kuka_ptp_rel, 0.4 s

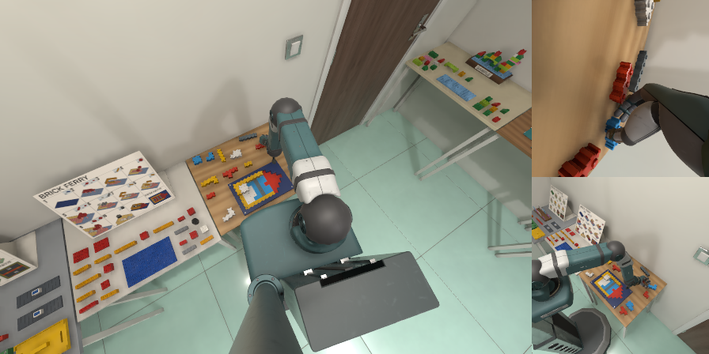R joints 3 88 83 -44 -70, 664 -62 19, 48 -59 -64, 69 71 -13, 25, tips 15 26 125, 21 67 125, 4 67 126. Torso joints 825. Base. Camera -2 157 994, 40 -11 -91, -27 -96 0

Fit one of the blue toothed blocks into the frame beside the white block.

PTP_REL {A1 -0.01, A2 -0.35, A3 0.38, A4 -0.03, A5 0.00}
GRIP(33.1)
SET_thumb({thumb_x -0.1, thumb_y -0.4, thumb_z -1.0})
SET_index({index_x 0.9, index_y 2.4, index_z -0.2})
SET_middle({middle_x 0.0, middle_y 0.2, middle_z -0.9})
